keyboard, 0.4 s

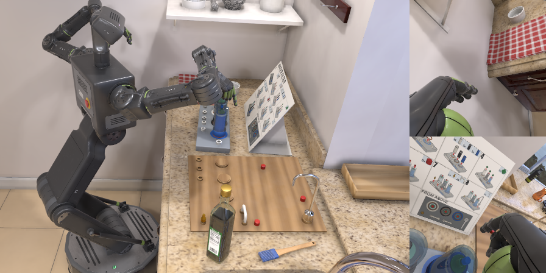R 132 817 1457, 0 100 0, 95 0 -32, 71, tips 15 -12 123, 15 105 124, 6 44 74, -10 40 66, -22 39 59. L -388 771 1908, 1 100 0, -83 0 -55, 96, tips 15 12 123, 21 -106 124, 4 -106 125, -13 -107 122, -28 -104 102. Base. Camera 1022, 4 57 82, 100 -7 0

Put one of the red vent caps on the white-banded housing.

R> d17 f6 s54 x34 thumb 0 18 1 index 0 -18 1
